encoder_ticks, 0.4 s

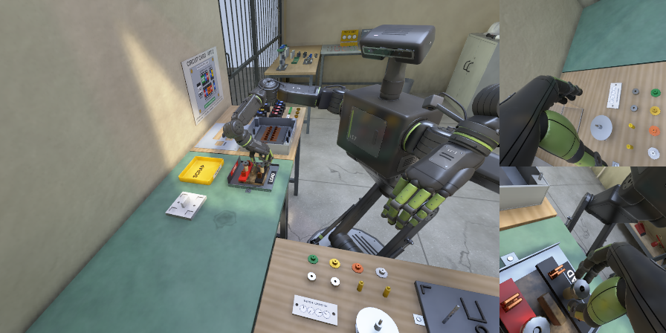R joints 102 40 -113 83 130 -100 -130, 421 -232 929, 1 0 -100, -98 19 0, 32, tips 15 23 124, 24 69 125, 6 70 126, -10 43 56, -22 42 51. L joints 106 85 -55 120 96 -103 35, 337 372 1172, 0 0 -100, -100 0 0, 96, tips 15 12 123, 21 -106 124, 4 -106 125, -13 -107 122, -28 -104 102. Torso joints 385. Base. Camera 737 584 1537, -25 -78 -58, -93 36 -8
3210,2500,767,2992,3523,909,573,32,15,23,124,24,69,125,6,70,126,-10,43,56,-22,42,51,3258,3019,1421,3418,3140,874,2449,96,15,12,123,21,-106,124,4,-106,125,-13,-107,122,-28,-104,102,385,0,0,2048

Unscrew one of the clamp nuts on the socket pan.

3249,2665,734,3099,3602,1184,975,35,15,22,124,24,71,125,6,72,125,-10,41,63,-21,40,57,3257,3020,1421,3418,3139,875,2448,96,15,12,123,21,-106,124,4,-106,125,-13,-107,122,-28,-104,102,385,0,0,2048
